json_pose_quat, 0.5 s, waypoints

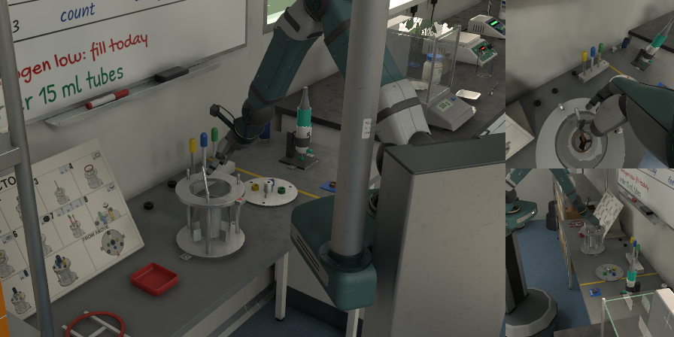R 564 243 196, 1 58 -81, 86 -42 -29, 14, tips 15 27 124, 15 69 126, 6 43 74. Base. Camera -896 620 956, 85 -28 -45, -30 -95 2
{"arm": {"position": [0.564, 0.243, 0.196], "rotation": [0.264, -0.828, -0.469, -0.157], "gripper": 0.014, "thumb": [0.015, 0.027, 0.124], "index": [0.015, 0.069, 0.126], "middle": [0.006, 0.043, 0.074]}, "base": [0.000, 0.000, 0.000]}

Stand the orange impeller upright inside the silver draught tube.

{"arm": {"position": [0.571, 0.259, 0.188], "rotation": [0.267, -0.825, -0.472, -0.160], "index": [0.015, 0.068, 0.126]}}
